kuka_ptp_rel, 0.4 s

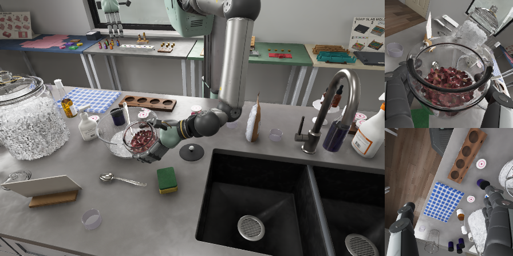R joints 130 18 -104 117 -71 33 100, 410 -29 1296, 0 0 -100, 0 100 0, 126, tips 0 -75 145, 23 74 147, 0 74 147, -23 74 147. L joints 17 99 -91 82 56 35 -149, 401 615 1105, 82 -42 -40, -24 -87 42, 101, tips 0 59 146, 23 -57 146, 0 -59 147, -23 -59 147. Torso joints 931. Base. Camera 403 1209 1597, -22 -76 -62, -95 30 -3

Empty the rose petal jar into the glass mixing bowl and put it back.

R: PTP_REL {A1 -0.02, A2 -0.10, A3 -0.02, A4 -0.12, A5 0.00, A6 0.02, A7 -0.04}
L: PTP_REL {A1 -3.15, A2 5.26, A3 2.69, A4 15.08, A5 -3.17, A6 3.86, A7 -5.76}
L: GRIP(85.6)
